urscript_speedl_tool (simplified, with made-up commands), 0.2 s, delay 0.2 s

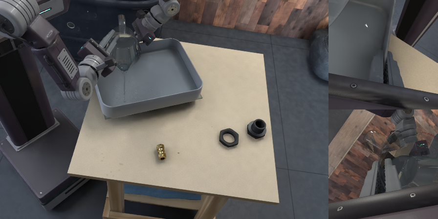R -97 731 805, 29 8 95, 75 60 -28, 9. L -74 924 935, -64 72 -27, -33 7 94, 4. Camera 978, 8 81 58, 100 -10 0

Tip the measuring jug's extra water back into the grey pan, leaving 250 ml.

right: speedl(in_tool([0.000, 0.000, 0.000, 0.00, 0.00, 0.00]), a=5)
right: rq_move(255)
left: speedl(in_tool([-0.002, 0.002, -0.001, 0.01, -0.04, 0.02]), a=5)
left: rq_move(255)
